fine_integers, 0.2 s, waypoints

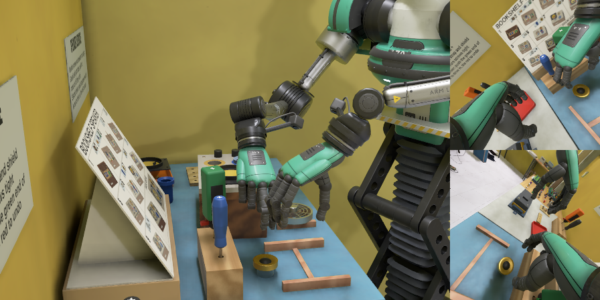R 503 26 135, -1 -1 -100, 42 91 -1, 64, tips 15 7 125, 24 86 126, 6 86 126, -10 40 66, -21 39 59. L 542 186 204, 0 0 -100, -90 44 0, 56, tips 15 -11 124, 21 -82 125, 4 -82 125, -13 -83 122, -28 -84 109. Base. Camera 1107 858 593, -50 -81 -30, -85 53 -2
50301,2566,13511,-6771,-30646,150,6433,1470,683,12452,2391,8605,12571,626,8627,12574,-1002,3993,6584,-2106,3908,5928,54179,18595,20361,16593,-26627,-6,5595,1520,-1125,12435,2077,-8226,12506,361,-8214,12519,-1278,-8255,12161,-2790,-8413,10920,0,0,0

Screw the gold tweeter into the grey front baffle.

50353,2745,8581,-6728,-30705,-53,6488,1476,690,12454,2390,8621,12571,624,8641,12576,-1007,3994,6559,-2044,3861,5898,54171,18583,20380,16591,-26625,-5,5590,1518,-1141,12432,2074,-8231,12503,365,-8277,12513,-1272,-8203,12171,-2785,-8431,10917,-11,23,-1
